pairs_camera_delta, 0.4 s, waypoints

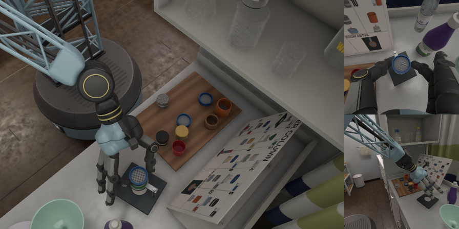R -94 158 790, 28 84 45, -83 45 -33, 50, tips 0 -39 176, 30 95 178, 0 35 178, -30 98 175. Camera 909, 6 -48 -87

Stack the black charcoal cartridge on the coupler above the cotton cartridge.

position x=+0 y=+0 z=+0 rotation rx=+0.1 ry=+0.0 rz=+0.1 grip=+14 thumb thumb_x=+0 thumb_y=-6 thumb_z=+0 index index_x=+0 index_y=+25 index_z=-17 middle middle_x=+0 middle_y=+8 middle_z=+0 ring ring_x=+0 ring_y=+23 ring_z=-15
